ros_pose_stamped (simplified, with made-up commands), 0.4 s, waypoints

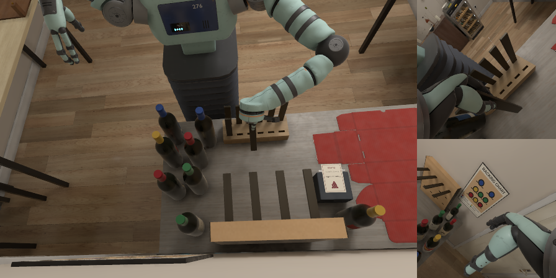R 329 -237 687, 0 0 -100, 100 0 0, 81, tips 13 -10 103, 18 89 104, 3 90 105. L 363 196 221, 32 0 -95, 95 0 32, 5, tips 13 -32 105, 17 -49 105, 4 -49 106. Base. Camera 797 129 1140, -39 -10 -91, 2 99 -12
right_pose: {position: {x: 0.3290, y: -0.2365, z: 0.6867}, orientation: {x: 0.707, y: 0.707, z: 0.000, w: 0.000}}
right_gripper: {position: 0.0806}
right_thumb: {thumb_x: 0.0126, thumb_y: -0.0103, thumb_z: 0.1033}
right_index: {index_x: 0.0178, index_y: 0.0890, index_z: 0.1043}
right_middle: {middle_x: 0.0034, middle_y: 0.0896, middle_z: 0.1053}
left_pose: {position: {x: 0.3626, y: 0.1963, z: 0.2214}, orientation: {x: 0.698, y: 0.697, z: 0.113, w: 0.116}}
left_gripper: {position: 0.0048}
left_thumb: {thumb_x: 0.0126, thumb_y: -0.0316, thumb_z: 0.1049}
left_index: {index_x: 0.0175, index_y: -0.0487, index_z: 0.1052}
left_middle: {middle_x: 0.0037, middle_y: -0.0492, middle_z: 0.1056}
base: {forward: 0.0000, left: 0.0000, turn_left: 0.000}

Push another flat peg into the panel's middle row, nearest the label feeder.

right_pose: {position: {x: 0.3288, y: -0.2365, z: 0.6867}, orientation: {x: 0.707, y: 0.707, z: 0.000, w: 0.001}}
left_pose: {position: {x: 0.4118, y: 0.2454, z: 0.2179}, orientation: {x: 0.651, y: 0.646, z: 0.279, w: 0.284}}
left_gripper: {position: 0.0000}
left_thumb: {thumb_x: 0.0130, thumb_y: -0.0378, thumb_z: 0.1027}
left_index: {index_x: 0.0173, index_y: -0.0454, index_z: 0.1041}
left_middle: {middle_x: 0.0037, middle_y: -0.0474, middle_z: 0.1049}
base: {forward: 0.0000, left: -0.0002, turn_left: 0.000}
